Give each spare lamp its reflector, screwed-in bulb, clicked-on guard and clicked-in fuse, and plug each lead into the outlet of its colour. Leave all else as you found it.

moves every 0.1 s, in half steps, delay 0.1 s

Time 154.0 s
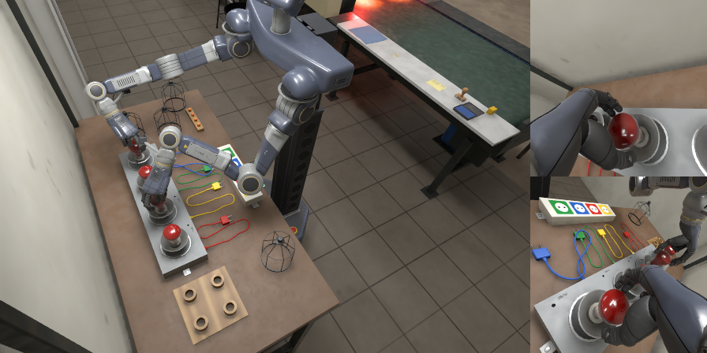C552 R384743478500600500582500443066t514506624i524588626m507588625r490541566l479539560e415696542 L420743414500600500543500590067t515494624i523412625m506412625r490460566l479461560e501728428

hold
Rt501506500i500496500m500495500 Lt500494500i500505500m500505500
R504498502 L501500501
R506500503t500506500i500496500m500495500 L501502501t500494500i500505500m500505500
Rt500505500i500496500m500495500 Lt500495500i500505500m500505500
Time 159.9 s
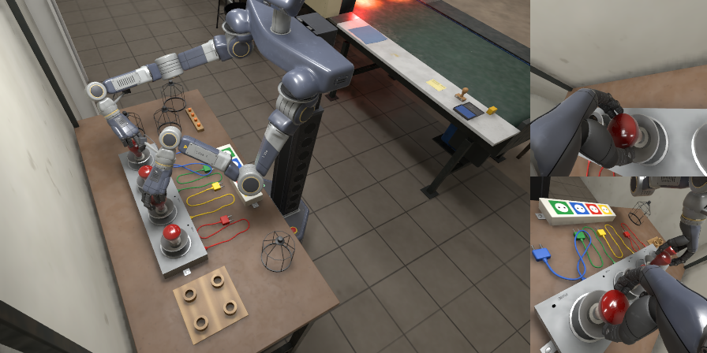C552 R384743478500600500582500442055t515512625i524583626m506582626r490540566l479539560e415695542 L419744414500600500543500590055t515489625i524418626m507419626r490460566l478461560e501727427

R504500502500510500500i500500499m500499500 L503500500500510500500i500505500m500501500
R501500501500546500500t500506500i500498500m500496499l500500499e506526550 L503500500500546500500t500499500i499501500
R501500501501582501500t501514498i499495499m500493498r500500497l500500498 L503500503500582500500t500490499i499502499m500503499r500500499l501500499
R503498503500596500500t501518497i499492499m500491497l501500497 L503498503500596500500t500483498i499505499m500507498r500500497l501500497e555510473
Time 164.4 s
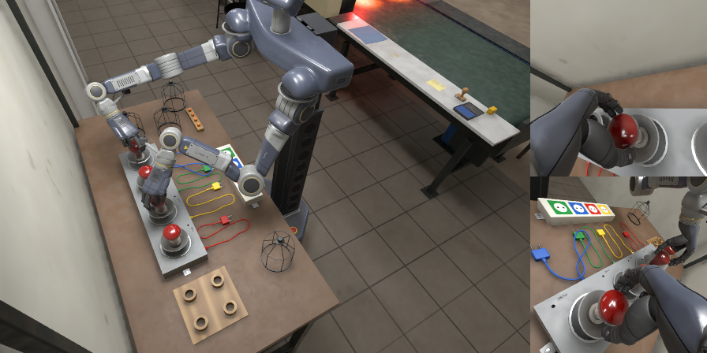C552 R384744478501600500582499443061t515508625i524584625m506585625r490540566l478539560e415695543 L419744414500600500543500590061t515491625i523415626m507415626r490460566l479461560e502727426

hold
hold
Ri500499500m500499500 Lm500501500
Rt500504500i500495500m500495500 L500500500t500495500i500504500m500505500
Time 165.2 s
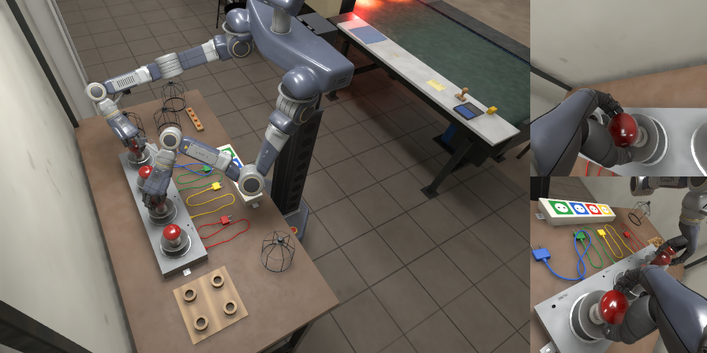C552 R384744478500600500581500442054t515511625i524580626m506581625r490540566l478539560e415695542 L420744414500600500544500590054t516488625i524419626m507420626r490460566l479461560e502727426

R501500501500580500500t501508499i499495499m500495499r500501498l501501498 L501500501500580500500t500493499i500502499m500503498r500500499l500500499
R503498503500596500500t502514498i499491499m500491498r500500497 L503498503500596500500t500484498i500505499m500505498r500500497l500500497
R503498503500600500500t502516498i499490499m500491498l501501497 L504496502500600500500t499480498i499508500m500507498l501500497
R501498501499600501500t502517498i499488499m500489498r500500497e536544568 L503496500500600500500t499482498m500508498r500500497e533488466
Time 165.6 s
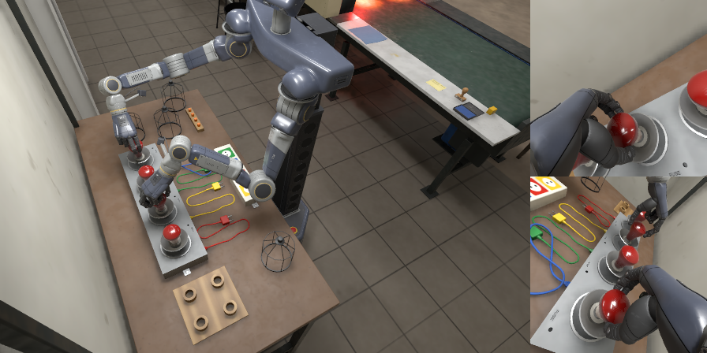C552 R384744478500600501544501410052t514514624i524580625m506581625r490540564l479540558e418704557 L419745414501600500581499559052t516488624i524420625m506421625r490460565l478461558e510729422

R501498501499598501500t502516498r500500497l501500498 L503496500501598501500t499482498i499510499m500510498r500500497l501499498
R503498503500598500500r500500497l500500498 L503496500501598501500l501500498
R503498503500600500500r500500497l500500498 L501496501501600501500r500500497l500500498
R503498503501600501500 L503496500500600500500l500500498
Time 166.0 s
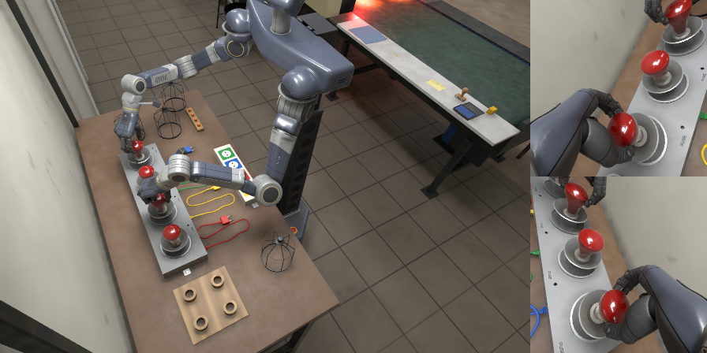C552 R384744478500600500463500407051t514514624i524579625m506580625r490540561l479540555e426713569 L420745414501600500598499478051t516487625i524420625m506421625r490460561l479460555e515725415

R503496503501600501500t503517498r500501497l500501498 L503496500500600500500t500482497r500499497l500500498
R501496501500600500500e499512449 L503496500501600501500
R501496501500600500500 L503496500501600501500l500499498
R503496503503600500500r500501498l500501498 L503496500500600500500
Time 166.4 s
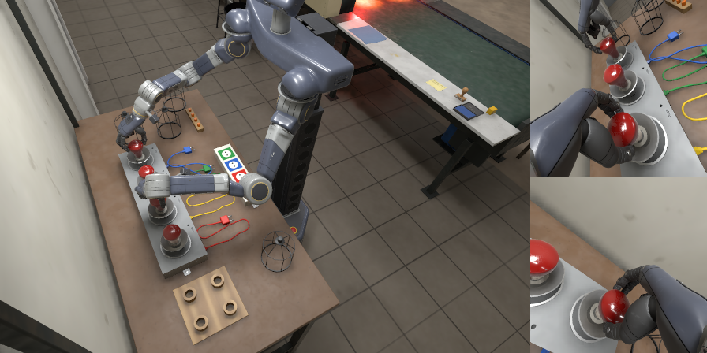C552 R384744478501600499409500458051t515514624i524579626m506580625r490541558l478541553e429718564 L419745414500600500556500417051t516486624i524420625m506421626r490459558l479460553e505714408

R503496503503594500500e485486418 L501494501500592500500r499499499
R503496503503560500500 L503494503500558500500
Rm500491498r500502499
Lt498483498r500499499l500499499
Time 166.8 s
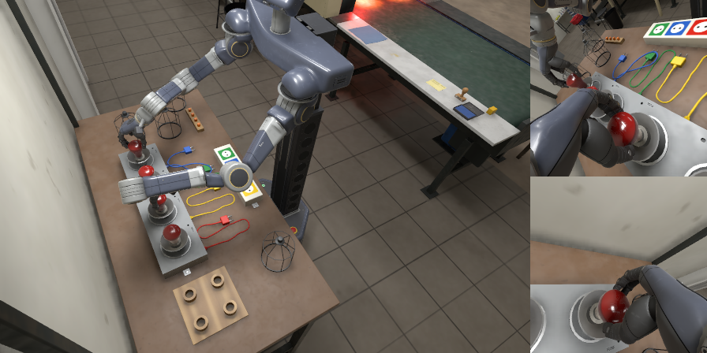C552 R384744478500600499401500511051t516513625i524579626m506579625r490542556l478542551e427717549 L419745414500600500506500400051t517486624i524420625m507421626r490459557l478459551e490700409

R504496502501500501500
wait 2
Rt500513498i499492499m500493498 Lt499487498i499508499m500507498r500499500
Rt500504500i500497500m500498500 Lt500496500i500503500m500503500
Rt500499500i500501500m500501500 Lt500501500i500499500m500499500r500501500
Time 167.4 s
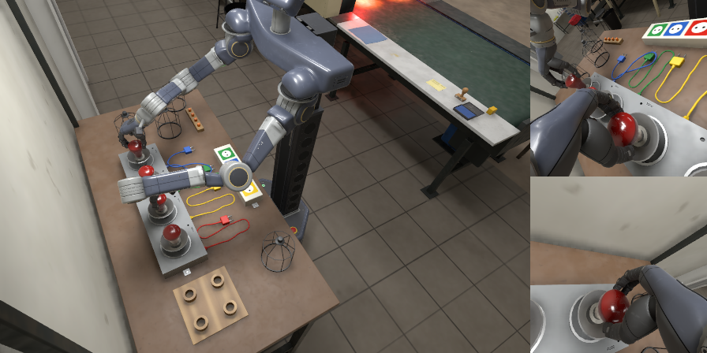C552 R384744478500600500401500511051t516513625i525579626m507579625r490543555l478542551e427717549 L419745414500600500506500400051t516487625i524420625m507421626r490457556l478458551e490700409

Rt500498500i500502500m500502500 Lt500502500i500498500m500498500r500501500
Rt500497500i500503500m500503500 Lt500503500i500497500m500497500
Rt500496500i500504500m500504500 Lt500504500i500496500m500496500
R501498501 Li500497500
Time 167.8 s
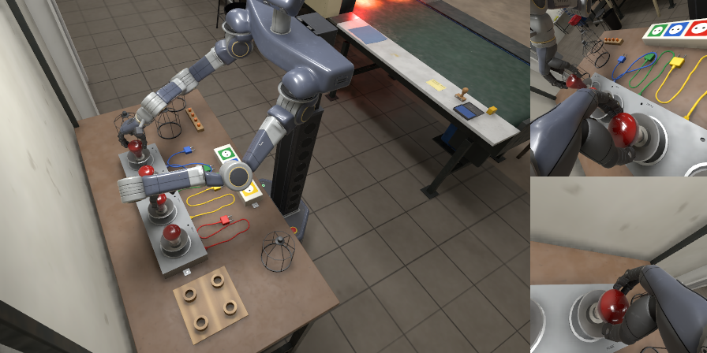C552 R384744478500600500401500511057t516510625i525583626m507583626r490543555l478542551e427717549 L419744414500600500506500400057t516490625i524417625m507418626r490458556l478458551e490700409

Ri499502500r500498502l500499502 Li500499500r500502502l500500503
R501500501500494500500r500499503l500499503 L501498501500494500500t499500500r500501506l500501503
R501500501500458500500t499500500r500498507l501498506 L503500500500460500500r500501505l501502506
R501500501501420499500t499501500r500500505l501499504 L503500500500422500500l500501503
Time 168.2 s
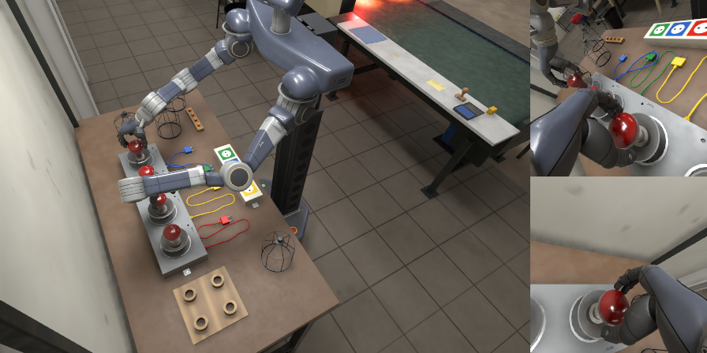C552 R384744478500600500400500505062t516508625i524585626m507585626r490542558l478541553e427717549 L419744414500600500512500401062t516492625i524415625m507415626r490460560l478459553e490700409

R503498503500404500500r500499503l500500503e505500575 L504498502500404500500r500500502l501502503e582570491
R503496503497402500500r500500502l500500502 L503496503500400500500m500500499r500500502l501501503
R501498501499400499500 L503498503500400500500r500500502
R501498501500400500500r500500502 L501498501500402500500r500500502l500500502
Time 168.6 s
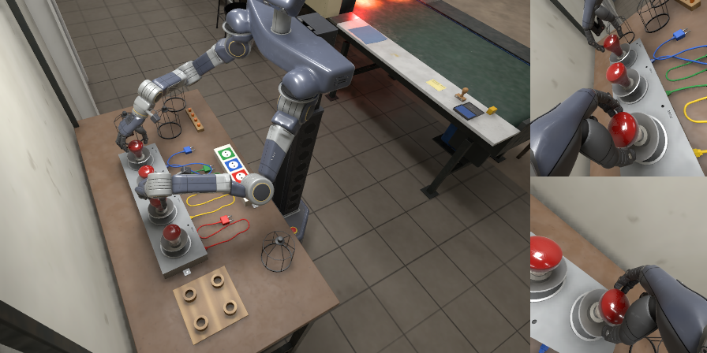C552 R385744478500600501421501438061t515509625i524585626m507585626r490541563l478540558e428717564 L420744414500600500574499433062t515492625i524415625m506415625r490460563l479461558e506715408

R500498503497402500500r500500502l501500501 L500500503500402500500r500500502
R499498501497402500500 L500500503500402500500r500500502
R499498501499400499500r500499501 L501498501500400500500
R500498500499400499500r500499501l500499501 L501498501500400500500
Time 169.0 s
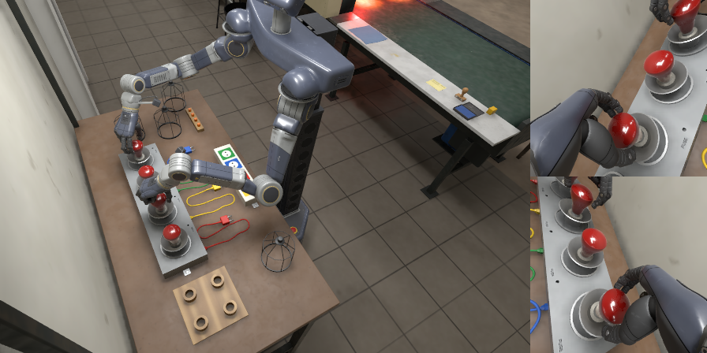C552 R384744478500600501485501401061t515509625i524585626m507585626r490541565l479540559e425712569 L419744414500600500600500502062t515492625i524415625m506415625r490460566l479461559e515725415

R501496499497400500500 L501500501500402500500e472508526
R503496500499400501500 L503500500500402500500
R503498500499400501500 L503498500499400499500
R503498500500408500500 L503498500499406499500
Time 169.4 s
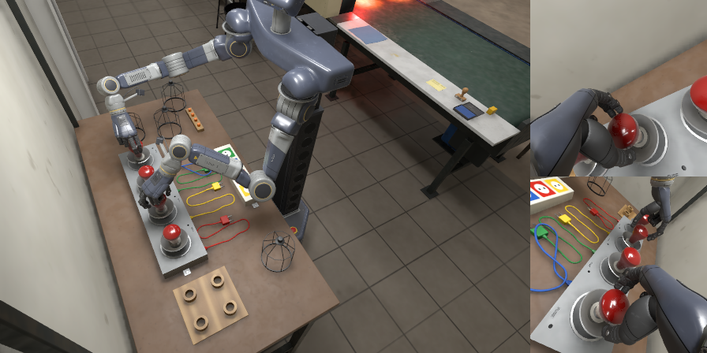C552 R384744478500600500549500413061t515509625i524585626m507585626r490540566l479539560e417702556 L419744414499600501578500563062t515492625i524415625m506415625r490460566l479461559e510729421

R503496500500444500500 L501498501499442499500
L501500501499480499500
R503500503500498500500 L504498502
hold
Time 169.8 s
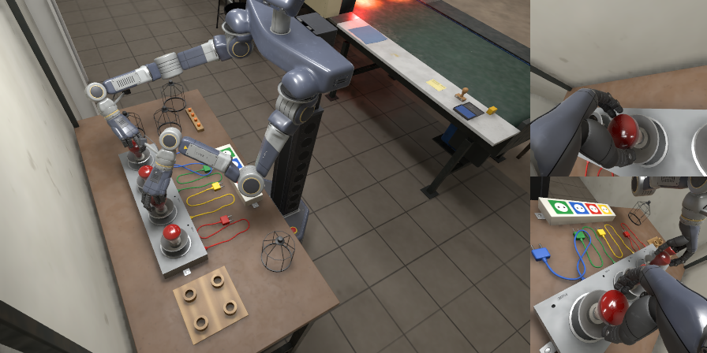C552 R384744478500600500582500442061t515509625i524585626m507585626r490540566l479539560e415695543 L419744414499600500543500590062t515492625i524415625m506415625r490460566l479461559e502726425

hold
R501500501t500503500i500497500m500496500 L500502500t500497500i500504500m500504500
R501502501t500504500i500496500m500495500 Lt500496500i500505500m500505500
Rt500504500i500496500m500495500 L503500500i500505500m500505500
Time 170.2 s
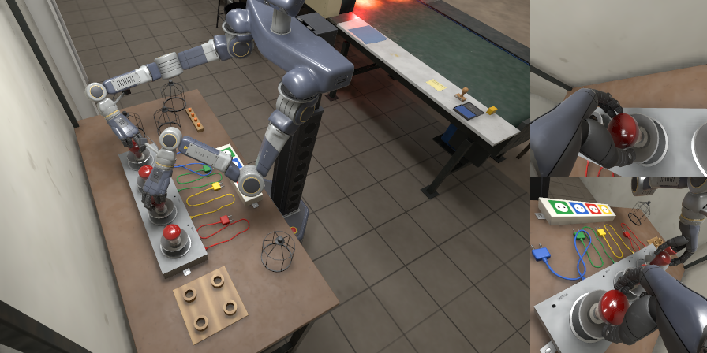C552 R384744478501600500582499442058t515510625i524584626m507583626r490540566l479539560e415694543 L419744414500600500543500590058t515490625i524417626m506417625r490460566l479461559e502726425

R504500502501506501500t500504500i500495500m500494500e498496507 L504500502500506500500t500496500i500505500m500505500
R504500502501542501500t500504500i500495500m500500499e503520550 L503500500500542500500t500501500i500505500m500500501e529506484
R503500503500580500500t500499500i500494500 L501500501501580499500t500495500i499503500m500502500r500500499
R503498503499596501500t501505499i499498499m500496499l500500499 L503500503500596500500t500487499i499504500m500505499r500500497l500499498
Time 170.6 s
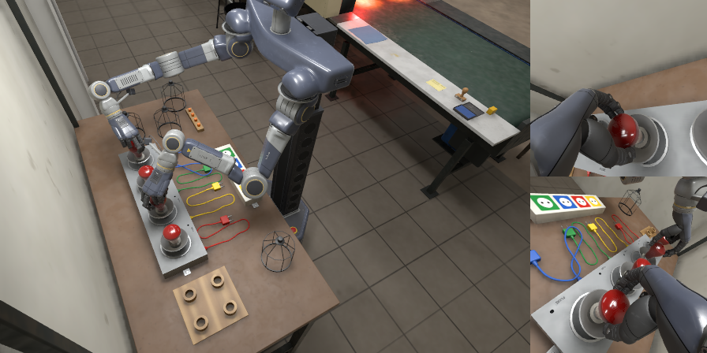C552 R384744478500600501567501426053t514512625i524579626m507581625r490540566l479539560e415696548 L419745414500600500562500579054t516490625i524421626m506420626r490460566l479461559e504727424

R501498501499600501500t502512499i499495499m499491499r500500497l501500498 L503498503501600501500t500481498i499507499m500508498l501500497e550502472
R499498501500600500500t502518498i498492499m499489499l501500497 L504498502501600501500t499483498i500508499r500500497l501499497
R500498500500600500500t501516498i499491499r500500497e531532550 L503498500500600500500t500483497i499511498m500511497r500500497l501499498
R501498501499598501500t500517498i499489499m500489498r500500497l501500497 L503498500500598500500r500500497l500500498
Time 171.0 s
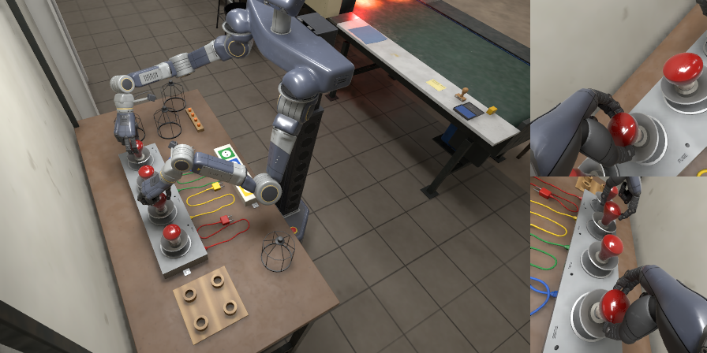C552 R384745478500600501499501400051t516514625i524579625m506580625r491540563l479539557e422708565 L420745414501600500599499516051t516486625i524420626m506420626r490460562l479460556e515728418

R500498503499596501500t499517498 L503498500501596501500r500500497l500500498
R500498503500596500500r500500497l500500498 L503496500501596501500r500500497l500500498
R500498503500598500500t499517497r499500497l500500498 L503496500500598500500
R500498503500600500500e499514452 L503496500500600500500t499483498m500510498r500499498l500499498
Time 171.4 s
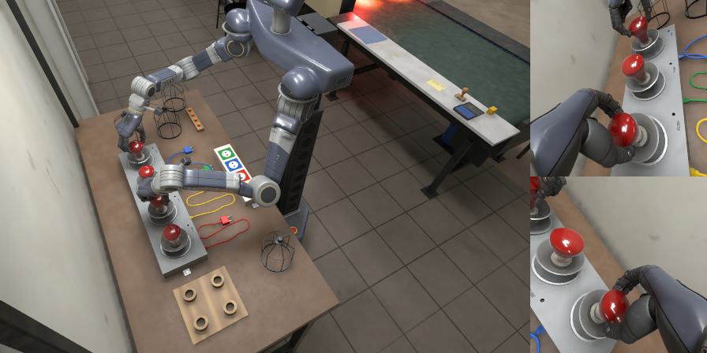C552 R384745478500600500433500426050t515514625i525578626m506580626r491540560l479539554e427714569 L419745414500600500584499446051t516487624i523421625m506420625r490460559l479460554e513720410

R501496504500600500500r500501498l500501498 L503496500500600500500
R501496504501600501500 L503496500500600500500
R501496504501596501500e488490418 L503496500501596499500i500510499r499499499l500499499
R501496504501564501500r499501499l500501499 L503494500503562500500
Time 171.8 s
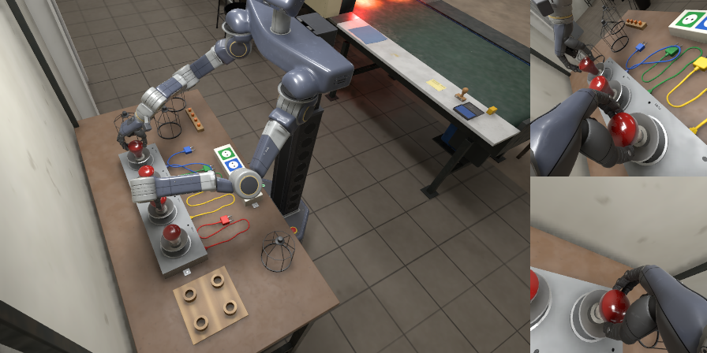C552 R384745477500600500400500492050t515514624i525578626m506580626r491540558l479540552e427717556 L419745414500600500524500403051t516486624i524421625m507420625r490459557l478459552e497706407

L503494500500522500500
R503494506500504500500 Li499511499m499511498r500499499l500500499
Ri498491498r500501499l500501499
R503498503 L504494502500500500500
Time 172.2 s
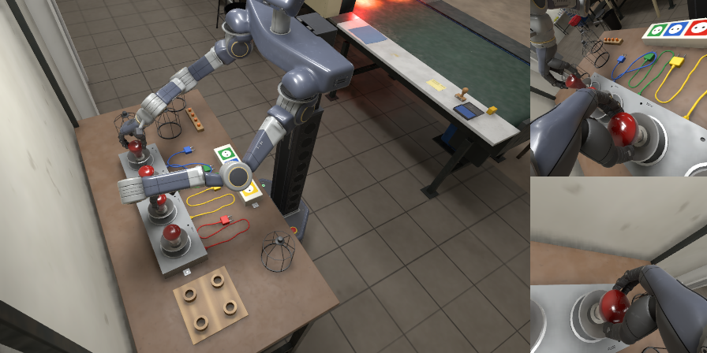C552 R384745478500600500401500512050t515514624i525578626m507580626r490541557l478541552e426716549 L419745414500600500506500400051t516486625i525420626m506420626r490458556l478458551e490699409

hold
Rt498517498r500502499
hold
Rt498515498i499491499m500490498r500501500 Lt499485498i499510499m500510498r500499500
Rt499507499i499496500m500496499r500499500 Lt499493499i499504499m500504499
Rt501500500i500501500m500501500 Lt500501500i500499500m500499500r500501500
Rt500498500i500502500m500502500 Lt500502500i500498500m500498500r500501500
Rt500497500i500503500m500502500 Lt500503500i500498500m500498500
R501498501t499496500i500503500m500503500 Lt500504500i500497500m500497500
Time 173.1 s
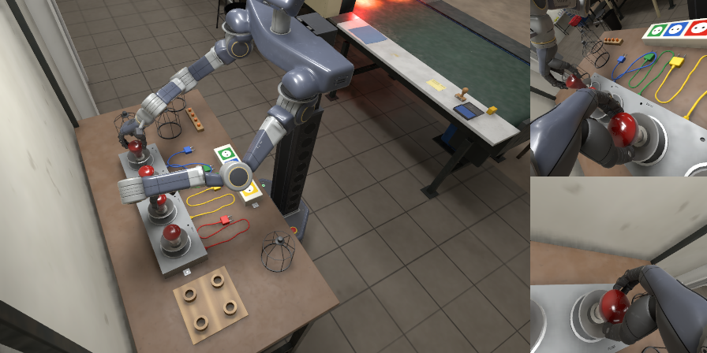C552 R384745478500600500401500512054t516512624i525581626m507582626r490542556l478542551e426716549 L419745414500600500506500400055t516488625i524419626m506418626r490458556l478458551e490699409

Ri499504500m500503500r500499503l500499501 Li500497500m500497500
Rt500498500m500502500r500499504l501498505 Lr500501502l500501501
Ri499501500r500499508l500499504 Lr500501506l501502505
R501498501500470500500r500499506l501498504 L501500501500470500500t499500500i499500500r500501505l501501504
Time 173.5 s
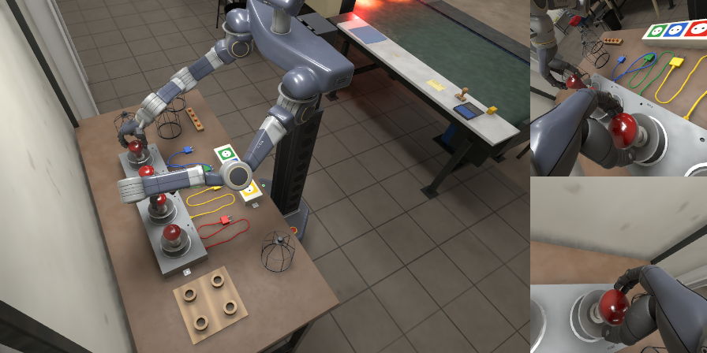C552 R384744478500600500401500511061t515509624i524585626m507585626r490541558l478540553e426716549 L420745414500600500506500400061t516492625i524415626m506415626r490458556l478459551e489699409

R501498504500428500500r500499504l500499504 L501500501500430500500l500501503
R503498506500406500500r500500502l501500504e506502579 L504498502500408500500r500500502l500501504
R504498504500402500500r500500502 L504496502499402501500r500500502l501501504
R501498501499400499500 L503498503500400500500r500500502
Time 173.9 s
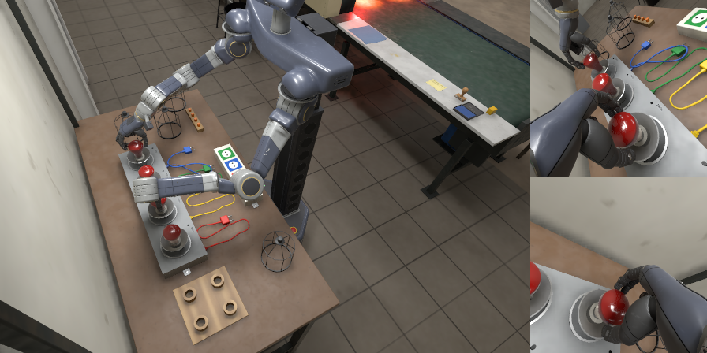C552 R384745478500600501405500468061t515508624i524585626m507585626r490540565l479539558e427717560 L419745414500600500547500412062t515492625i524415626m506415626r490459562l478461556e501710407

R500498500499400499500 L500498503500400500500r500500502e557552520
R500498500497402500500 L500500503500402500500r500500502l500500501
R501498501497404500500 L501498501501406501500r500500502
R501496501499404499500 L503498503500406500500
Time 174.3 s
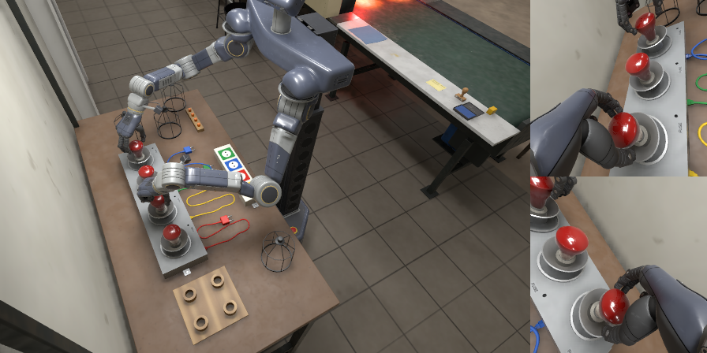C552 R384745478500600501453501412061t515508624i524585626m507585626r490540566l479539559e426713570 L420745414500600500595499469062t515492625i524415626m506415626r490459565l479461559e514722411

R500496500499402499500 L501498501500402500500
R500498500497402500500 L501500501500400500500
R501498499499402501500 L500500500500400500500
R503498500500400500500e463442411 L500500500499400499500e444490520
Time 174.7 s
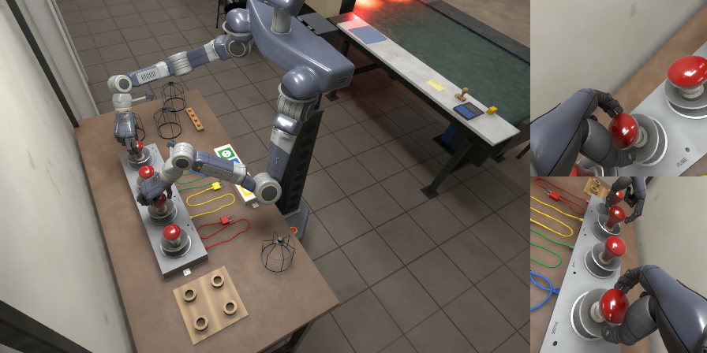C552 R384744478500600500524500403061t515508624i524585626m507585626r490540566l479539559e420705563 L420745415500600500591500540062t515492625i524415626m506415626r490460566l479461560e514728419

R503498500500400500500 L503500500500402497500
R503496500499428501500 L503498500499428499500
R503496500499468501500 L503498500499466499500
L504498502
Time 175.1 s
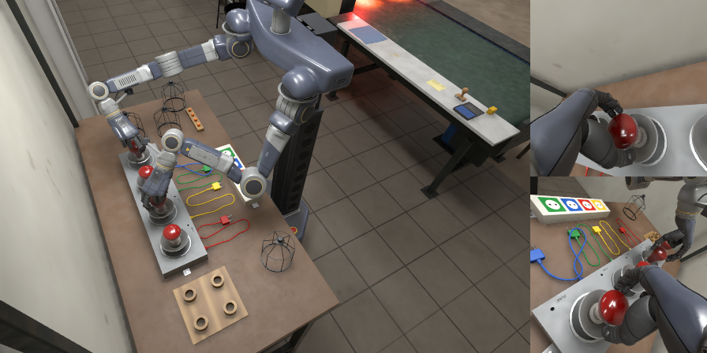C552 R384744478500600500580500440061t515508624i524585626m507585626r490540566l479539559e414694545 L419745414499600500546500589062t515492625i524415626m506415626r490460566l479461560e503726424

hold
hold
hold
R503502500t500505500i500495500m500495500 Lt500495500i500504500m500505500
